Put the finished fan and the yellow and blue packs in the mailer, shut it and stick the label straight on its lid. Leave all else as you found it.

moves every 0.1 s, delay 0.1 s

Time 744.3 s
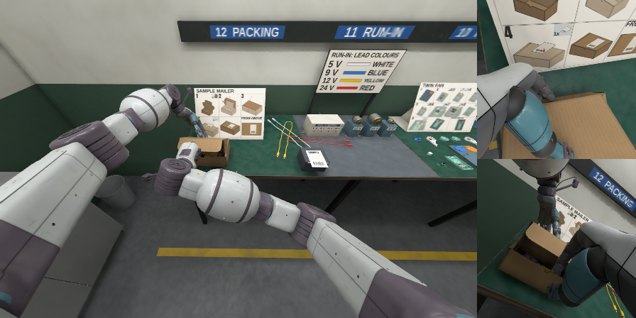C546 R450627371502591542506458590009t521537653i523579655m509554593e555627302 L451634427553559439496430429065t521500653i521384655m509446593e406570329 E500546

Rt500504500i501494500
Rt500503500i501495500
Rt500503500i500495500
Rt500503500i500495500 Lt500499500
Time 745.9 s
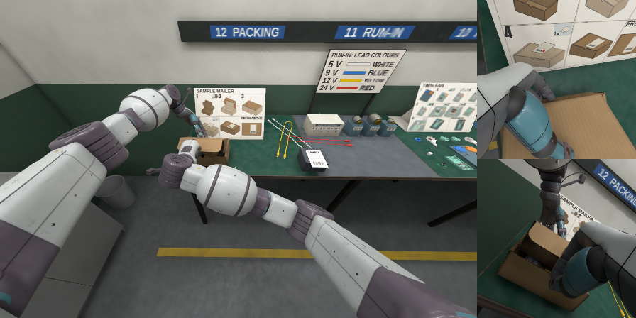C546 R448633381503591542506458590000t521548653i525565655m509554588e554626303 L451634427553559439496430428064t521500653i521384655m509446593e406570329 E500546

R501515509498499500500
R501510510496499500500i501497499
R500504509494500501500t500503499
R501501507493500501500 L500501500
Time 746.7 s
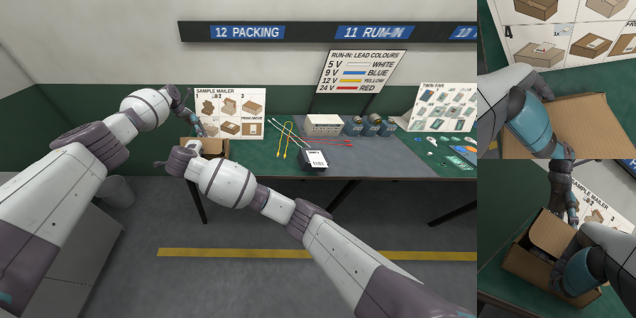C546 R449639386501596529506471595000t521548653i526564655m509554585e552625305 L451634427553559439496430429064t522500653i521384655m509446593e406570329 E500546

R500500504492500500500
R500501505492500501500
R501502508493500501500
R501502510493500500500 Lt499500501
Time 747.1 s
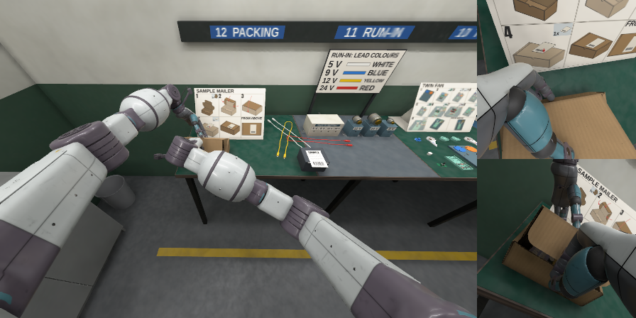C546 R449639387501598518506482598000t521548653i526565655m509554585e549623306 L451634427553559439496430428064t522500653i521384655m509446593e406570329 E500546

R501504509494500500500t500502498 L500501499501500500500
R501506505496500501500 L500501499503500500500
R500509501t500502499i500498499 L500502499503500500500t499503500
R500509500499500500500 L500501499503500499500t500499500i500504501m500500499
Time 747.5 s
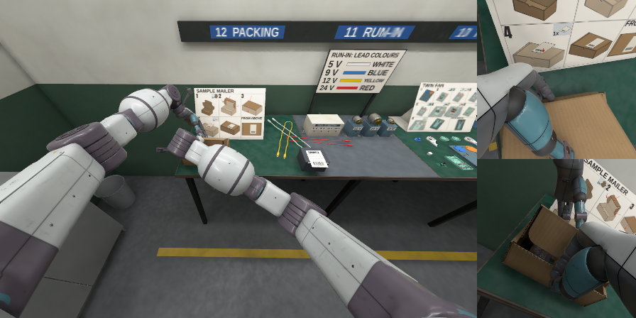C546 R449641390500600510506490599000t521548652i526564655m509554585e547623307 L451635427553560441496432427065t521500654i521384655m509446593e403571327 E500546

R500507500 Lt500494500i500508501m500500496
L500501500501500500500t500494500i500507501
Lt500496500i500505500m500500496
Li500505500m500500497
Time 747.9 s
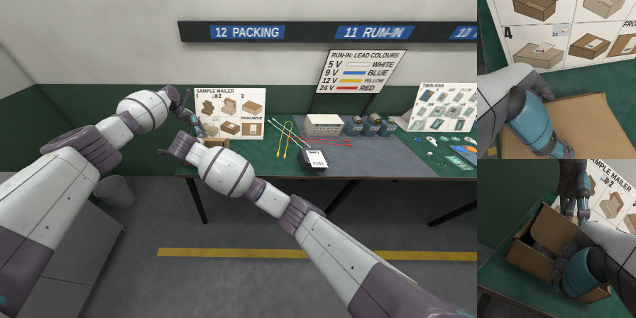C546 R449643389500600509506491599000t521548653i525565655m509554585e547623307 L451635427553562442495434425061t522497654i521387655m509446589e401572326 E500546

Lm500500497
R501501500 L500501499501500500500t499497500i500506500m500500496
R501502500 L500501499502500500500t499498500i500504500
L500501498503500500500t499499500i500503500
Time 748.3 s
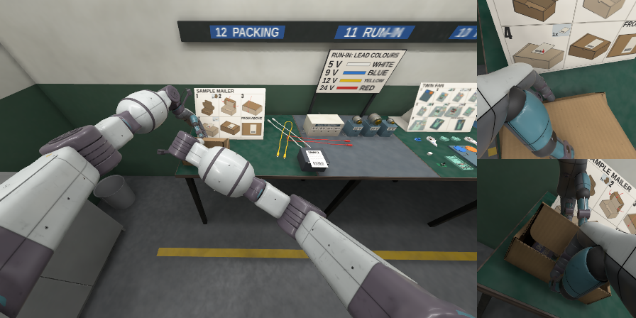C546 R449643389500600509506491599000t521548653i525565655m509554585e547623307 L451635427553562442495434425060t522497654i521387655m509445586e401572326 E500546

R500501501 L500501498503500500500t499500500i500502500m500500501
R500501501 L500502498503500500500t499501500m500500502
L500503498503500500500i500501501m500500503
L500503498503500499500m500500503
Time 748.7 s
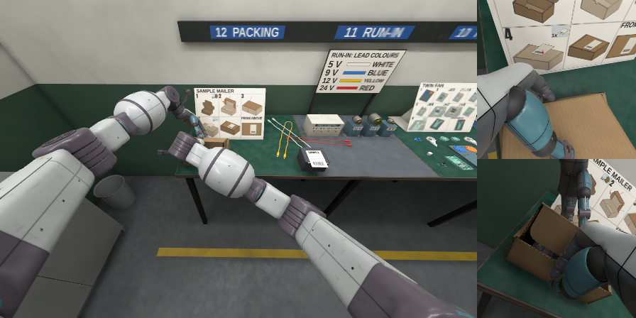C546 R449644389500600509506491599000t521548653i525565655m509554585e547623306 L451635427553564444495437423060t523497654i521388654m509446585e398573325 E500546

L500503497504500499500t499501499m500500503
L500504497504500500500m500500503
L500504497503500500500t498502500i500500499
L500503497503500500500
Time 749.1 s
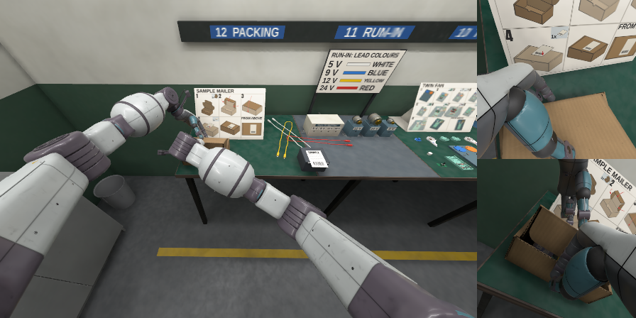C546 R449644389500600509506491599000t521548653i525565655m509554585e547623306 L451635426553566447494441420061t524498653i521388655m509446589e393574322 E500546

L500504498503500500500m500500501
L500504498504500500500
L500504497504500500500t497500499m500500501
L500504497504500500500i500498500
